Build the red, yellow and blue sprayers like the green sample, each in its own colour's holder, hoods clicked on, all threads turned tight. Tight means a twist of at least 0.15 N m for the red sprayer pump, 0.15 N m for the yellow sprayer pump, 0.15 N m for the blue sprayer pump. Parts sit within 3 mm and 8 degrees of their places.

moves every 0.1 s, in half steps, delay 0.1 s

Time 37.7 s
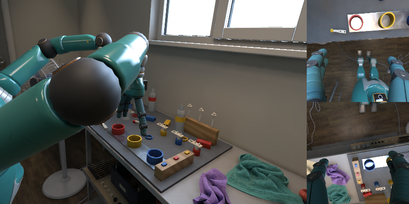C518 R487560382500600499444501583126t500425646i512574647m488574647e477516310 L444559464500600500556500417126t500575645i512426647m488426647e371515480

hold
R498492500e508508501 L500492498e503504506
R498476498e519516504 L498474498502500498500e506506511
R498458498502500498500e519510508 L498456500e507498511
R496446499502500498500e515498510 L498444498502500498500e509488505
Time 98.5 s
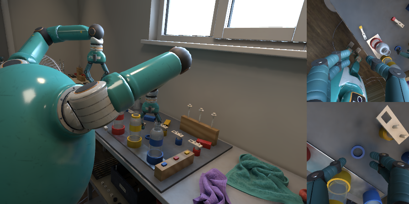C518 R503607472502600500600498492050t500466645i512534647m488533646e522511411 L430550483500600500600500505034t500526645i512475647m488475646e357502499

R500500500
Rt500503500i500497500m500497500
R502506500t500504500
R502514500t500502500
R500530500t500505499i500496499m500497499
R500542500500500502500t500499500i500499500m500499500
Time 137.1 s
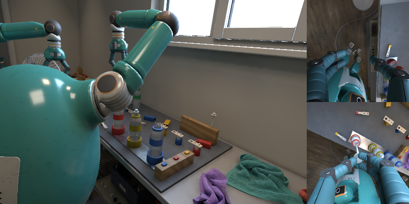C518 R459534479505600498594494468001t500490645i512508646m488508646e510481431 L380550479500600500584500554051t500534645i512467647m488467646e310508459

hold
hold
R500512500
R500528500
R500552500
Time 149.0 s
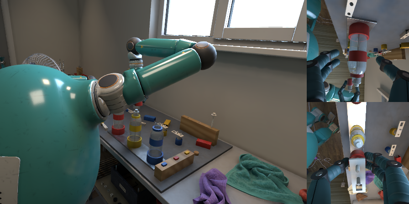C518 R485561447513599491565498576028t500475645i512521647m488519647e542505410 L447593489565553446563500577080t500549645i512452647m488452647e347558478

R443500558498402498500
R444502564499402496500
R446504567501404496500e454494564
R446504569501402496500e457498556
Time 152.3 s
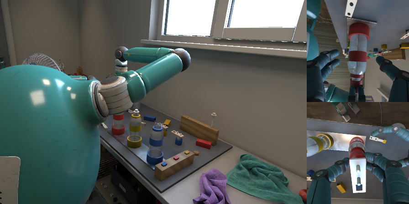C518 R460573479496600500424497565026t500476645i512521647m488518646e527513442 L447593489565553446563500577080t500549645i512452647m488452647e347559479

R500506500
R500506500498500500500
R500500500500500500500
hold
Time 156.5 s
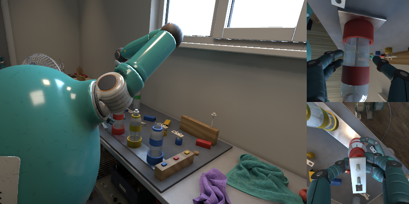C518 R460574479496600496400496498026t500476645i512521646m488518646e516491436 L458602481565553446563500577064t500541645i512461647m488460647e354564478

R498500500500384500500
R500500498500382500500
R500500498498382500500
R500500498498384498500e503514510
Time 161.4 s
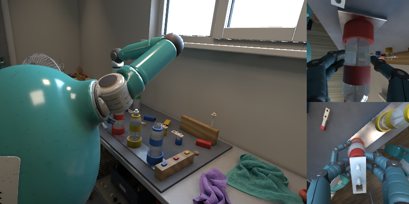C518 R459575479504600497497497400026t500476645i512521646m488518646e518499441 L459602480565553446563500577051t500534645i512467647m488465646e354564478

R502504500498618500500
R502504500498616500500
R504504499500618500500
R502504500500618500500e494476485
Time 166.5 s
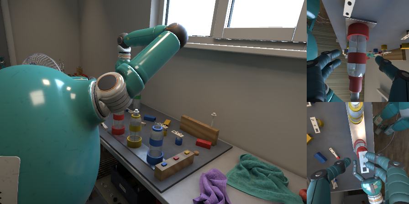C518 R467557479500600495417497444031t500476645i512524646m488524646e520490432 L449594489565553446563500577076t500547645i512454647m488455647e348559479

R614502493502540500500t500502500i500499500m500498500
R618508493500542502500t500514495i500489496m500489496e558532436
R620512493500542502500t500501500i500499500m500498500e550532437
R616512491502542500500t500508498i500493499m500494499e545536442
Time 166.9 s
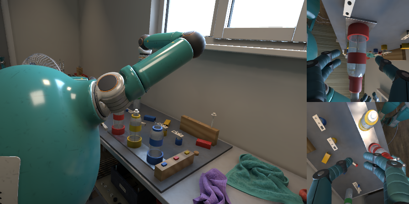C518 R492557477497600497404496472016t500484643i512517645m488518645e533497419 L449594489565553446563500577076t500547645i512454647m488455647e348560479

R616510491502542500500t500494503i500504502m500504502e537536447
R618510493502542500500e532534450
R618512493500540500500e527534456
R616510493502540500500e519528463 L500498500
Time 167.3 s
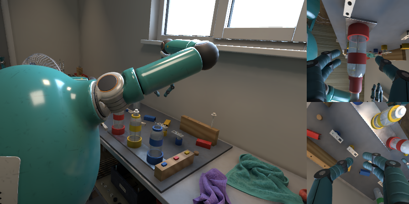C518 R518560475496600499400496503021t500480645i512519646m488519646e542505406 L449594489565553446563500577076t500547645i512454647m488455647e348560479

R616512491500542498500
R616510493502542500500
R618510493502542500500
R618512491502542500500
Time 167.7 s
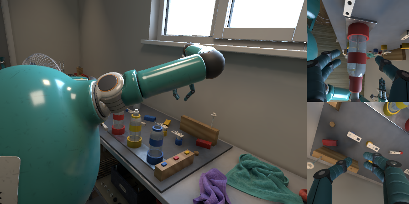C518 R545562474495600501406495535024t500479646i512520647m488520646e546511399 L449594489565553446563500577076t500547645i512454647m488455647e348560479

R616510493502540500500
R616510493502540500500
R614512493500542500500
R602516495500538500500
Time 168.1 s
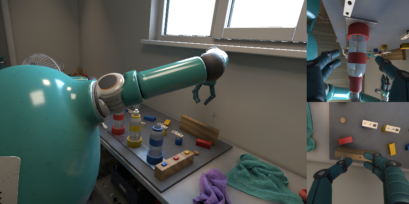C518 R571565471495600504422494562024t500479646i512520647m488520646e547513400 L449594489565553446563500577076t500547645i512454647m488455647e348559479

R584520497502530500500
R552518499502518498500
R524514501502508498500
R508508499
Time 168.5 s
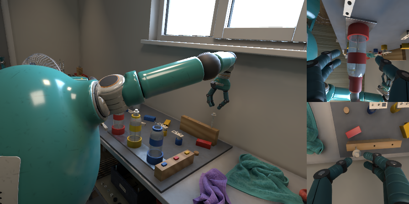C518 R586568471495600505435493576024t500479646i512520647m488520646e546514407 L449594489565553446563500577076t500547645i512454647m488455647e348560479

hold
hold
hold
R500508502t500505500i500495500m500496500
R500520502
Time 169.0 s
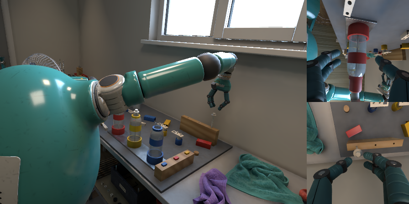C518 R587569470496600506436493576024t500479646i512520647m488520646e546514407 L449594489565553446563500577076t500547645i512454647m488455647e348559479

R500534502498500500500t500505500i500495500m500495500
R500540500i500499500m500499500
R500532500t500506498i500496499m500496499
R500520500t500502500i500498500m500499500
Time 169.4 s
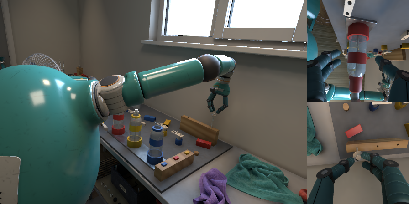C518 R587574471496600505436494576014t500484646i512515647m488516646e546515407 L449594489565553446563500577076t500547645i512454647m488455647e348560479

R500510500t500505498i500496499m500497499
Rt500503501i500496501m500496501
Rt500504501
Rt500498501i500502501m500497501
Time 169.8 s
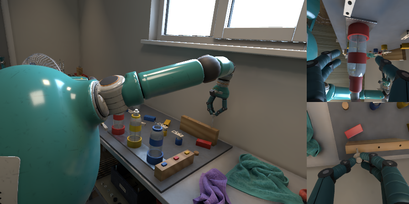C518 R587578471496600505436494576007t500488645i512512646m488513646e546516407 L449594489565553446563500577076t500547645i512454647m488455647e348559479

Rm500495500
Rm500494500
hold
Rt500503499i500497499m500499499
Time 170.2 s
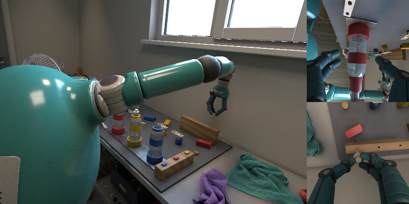C518 R587578471496600505436494576007t500487646i512513647m488509647e546516407 L449594489565553446563500577076t500547645i512454647m488455647e348560479

Rt500508497i500494498m500498498
Rt500512496i500491497m500495497
Rt500511495i500492497m500493497
hold
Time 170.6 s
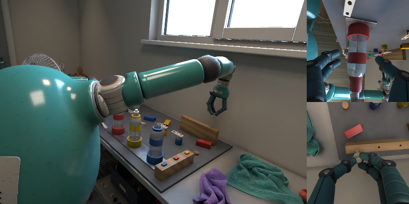C518 R587578471496600505436494576002t500489645i512511646m488507646e546516407 L449594489565553446563500577076t500547645i512454647m488455647e348560479

Rt500509496i500491497
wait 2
R500492500 L500486500
R500478500 L500468500
R500456500 L500440500
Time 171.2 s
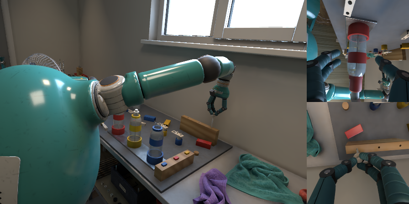C518 R587578471496600505436494576000t500490645i512511646m488505645e546516407 L449593489565553446563500577076t500547645i512454647m488455647e348559479

R500440500 L500418498
R500432500 L500404500
R500430500 L500402500
R496428501 L502400498
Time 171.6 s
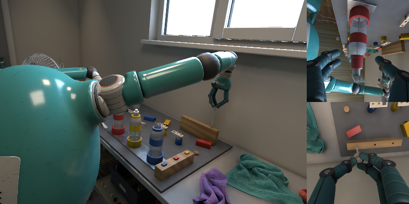C518 R587566471496600505436493576000t500490645i512511646m488504645e545513408 L449577489565553446563500577076t500547645i512454647m488455647e347550480

R492434497e487476508 L500402498
R476440489m500497499 L500402500
R461448481 L500410500
R463468479 L500436500
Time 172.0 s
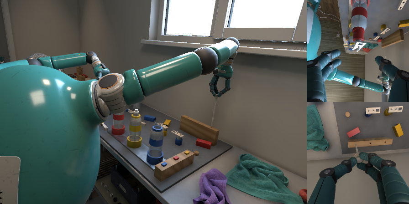C518 R584551470496600505436493576000t500490645i512511646m488504645e543509408 L449554489565553446563500577076t500547645i512454647m488455647e348538480

R472482485 L502460500
R485492494 L502482500
hold
hold
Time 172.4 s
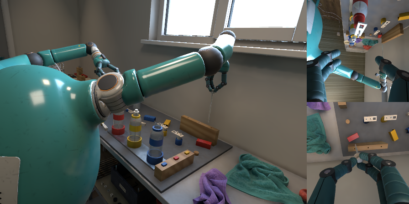C518 R578546466496600505436494576000t500490645i512511646m488505645e545509402 L449544488565553446563500577076t500547645i512454647m488455647e350533480

hold
hold
Ri500490496 B500501497
B500501490
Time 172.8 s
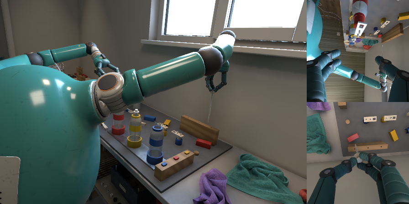C518 R578546466496600505436494576000t500490645i512511646m488505645e545509402 L449544488565553446564500577076t500547645i512454647m488455647e350533480

L498500500 B500502483
B500503477
B500505470
L500500500 B500506464
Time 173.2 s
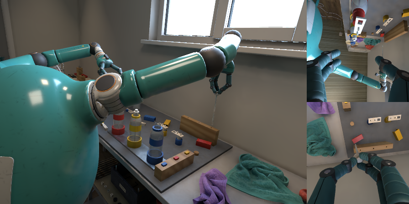C518 R581546457496600505440493580000t500490645i512511646m488505645e545509396 L454544486562553442568500573076t500547645i512454647m488455647e353533483

B500506457
B500507452
B501508447
B501509442
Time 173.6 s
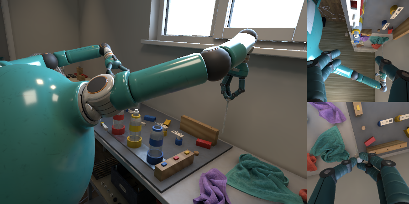C518 R587546433497600506452493587000t500490645i512511646m488505645e542509379 L464544480554553434577500563076t500547645i512454647m488455647e364533490

B500509437
B500510433
R500500498 B501510428
B501511425
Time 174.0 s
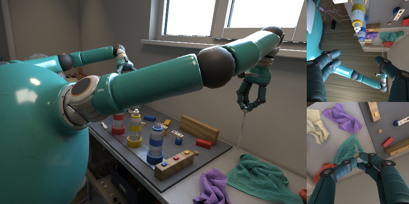C518 R588546399498600506470493595000t500490645i512511646m488505645e534509355 L478544469540553425588500547076t500547645i512454647m488455647e381533498

B501511422
B501512421
B501512419
B500512418
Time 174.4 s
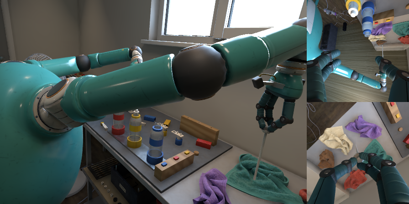C518 R581546357499600507494493600000t500490645i512511646m488505645e519509328 L491544451520553418597501524076t500547645i512454647m488455647e404533503

B500512417
B501512418
B501512417
B501512418
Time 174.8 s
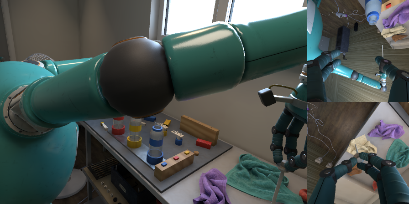C518 R563546316501600507519493598000t500490645i512511646m488505645e496509304 L500544430499553415600500499076t500547645i512454647m488455647e428533502

B501512420
Ri500489495m500498499 B501511423
B501511426
B500510429
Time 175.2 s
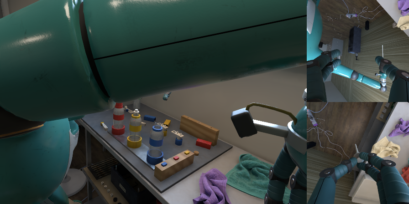C518 R537546282503600506542493590000t500490645i512511646m488505645e468509287 L503544409478553418597500475076t500547645i512454647m488455647e452533496

B500510432
B501509436
B501509442
B500508447
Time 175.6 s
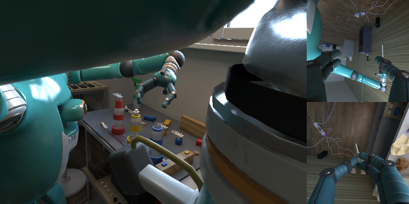C518 R512546262504600506558493581000t500490645i512510646m488505645e441509278 L502544392464553423590500457076t500547645i512454647m488455647e470533486

B500507452
B500506458
B500505464
B500504470
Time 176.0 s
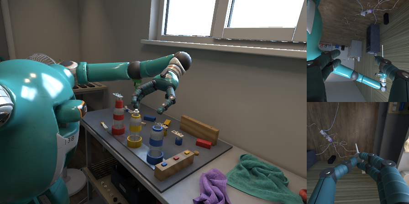C518 R487546248505600505571493571000t500490645i512510646m488505645e422509275 L498544378452553430582500443076t500547645i512454647m488455647e481533477

B500504476
B500503483
B500501490
hold
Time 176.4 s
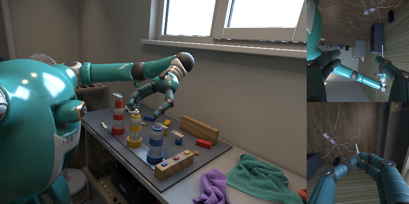C518 R477546243505600504575493566000t500490645i512510646m488505645e412509275 L496544373447553434578500438076t500547645i512454647m488455647e486533471

hold
hold
hold
hold
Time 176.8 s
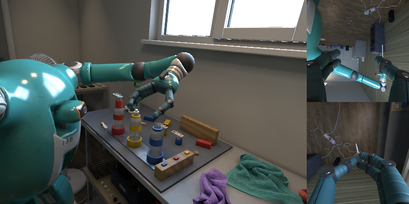C518 R476546243505600504575494566000t500490645i512510646m488505645e411509275 L496544372447553434578500438076t500547645i512454647m488455647e486533471

hold
R500500502 L498500502
R502498516500496500500 L494500515506496497500
R505496538500490500500 L484500532513492494500
R511490571500482498500 L469500560523486491500
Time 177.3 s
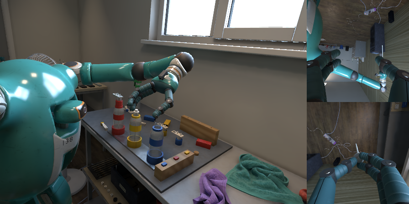C518 R477546244505600505575494566000t500490645i512510646m488505645e411509275 L496544373448555434579501439076t500547645i512454647m488455647e486532473

R517488597500474498500 L458502584533482488500
R519486613500470498500 L454500599538478485500
R519488618499470496500 L453502601542476484500
R520488620499470496500 L451502601542476484500
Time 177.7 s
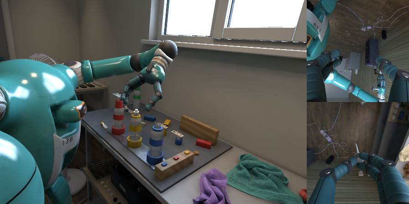C518 R480543264505600505561493579000t500490645i512510646m488505645e408509274 L488545390462573442587506451076t500547645i512454647m488455647e481522490

R519486617502470498500e516478512 L450502599542478484500
R521486618502468498500e524470517 L451502601542478484500
R522486620502468498500 L451502601542478484500
R520488620502468498500m500499500 L451502601542478484500
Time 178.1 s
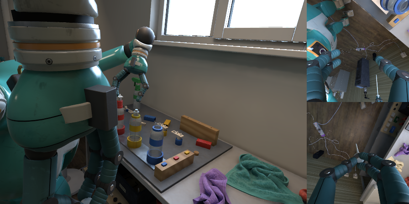C518 R484540290506600505541492591000t500490645i512510646m488505645e411505276 L477546413481591464595507470076t500547645i512454647m488455647e469509505

R519488618500468498500 L452504597542476484500
R521488618500470498500e543462535 L459508586537478487500
R521488618502470498500e546460540 L467512571529484490500
R522486620502468498500e550462546 L480516545519490493500
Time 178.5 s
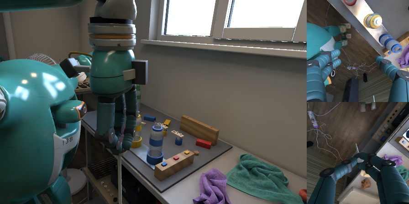C518 R489538317506600506518493598000t500490645i512510646m488505646e420498283 L467547435497599490599502489076t500547645i512454647m488455647e458502514

R519486618501468496500e553464552 L490514519510496497500
R522488620501468496500e554466558
R521488618500470498500 L500502500
R519486618500470498500
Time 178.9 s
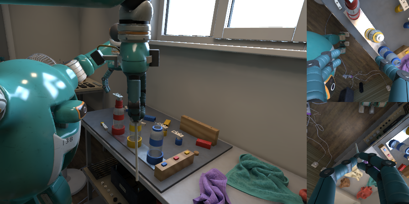C518 R493535343507599508494492599000t500490645i512510646m488505646e431489294 L465550442500600500600500493076t500547645i512454647m488455647e456501516

R520484620501468496500
R520486620501468496500
R521488618502470498500e547482585
R521488618500470498500
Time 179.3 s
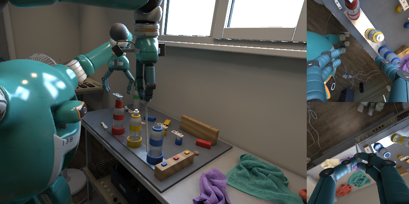C518 R498531370507599509470493595000t500490645i512510646m488505646e444484311 L465550441500600500600500493076t500547645i512454647m488455647e456501516

R519488618499468496500
R519490618502468498500
R521488616502470498500
R518494607499472496500
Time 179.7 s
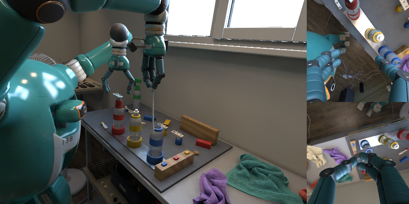C518 R502529396506599511448494585000t500490645i512510646m488505646e454483332 L465550441500600500600500493076t500547645i512454647m488455647e456501516

R513502587499478496500
R509506555502486498500
R505510524502494500500
hold
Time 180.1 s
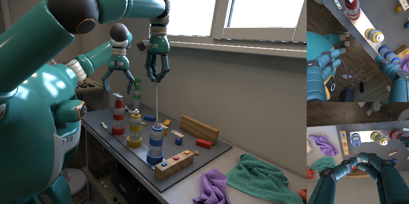C518 R506528415506599511435495576000t500490645i512510646m488505646e458486350 L465550442500600500600500493076t500547645i512454647m488455647e456501516

hold
R500500500500500498500
hold
hold
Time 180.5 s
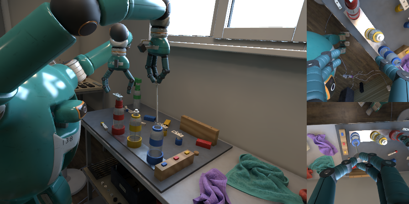C518 R506529416506599512434495575000t500490645i512510646m488505646e459486351 L465550441500600500600500493076t500547645i512454647m488455647e456501516

R504504499500500502500
R506508501501500504500
R506510503501500504500
R504508503
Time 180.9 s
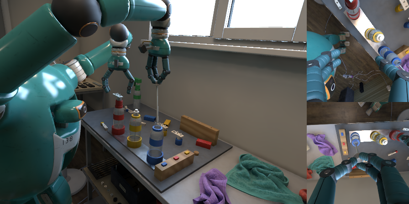C518 R506530416505599512434495575000t500490645i512510646m488505646e459487352 L465550441500600500600500493076t500547645i512454647m488455647e456501516

R502510502500500502500
R500512502
R500512502
R502510500
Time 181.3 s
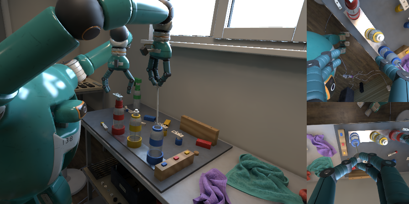C518 R507532417503599512434493575000t500490645i512510646m488505646e460488352 L465550441500600500600500493076t500547645i512454647m488455647e456501516

R502508500
hold
hold
hold
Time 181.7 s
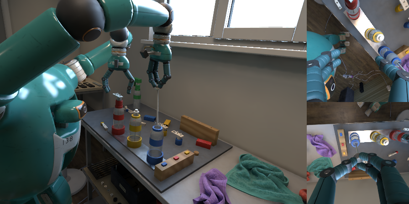C518 R507534417503599512434493575000t500490645i512510646m488505646e461489352 L465550441500600500600500493076t500547645i512454647m488455647e456501516

R502512502
R506528503498500502500
R511552507497500504500
R515570510497500506500
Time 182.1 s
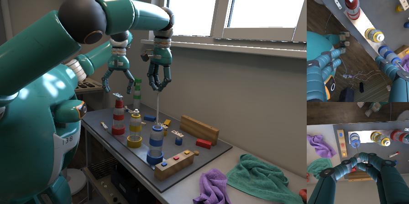C518 R508538417502599511434493575000t500490645i512510646m488505646e462490352 L465550441500600500600500493076t500547645i512454647m488455647e456501516

R515584510495500509500
R515586508495500509500
R511584507497500506500i500488495
R507578505497500506500
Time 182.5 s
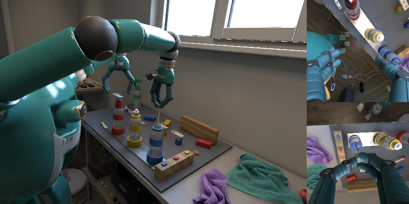C518 R511557419496600508435491575000t500490645i512510646m488505646e467499356 L465550441500600500600500493076t500547645i512454647m488455647e456501516

R504560501497500504500
R502538502
R500516500
hold
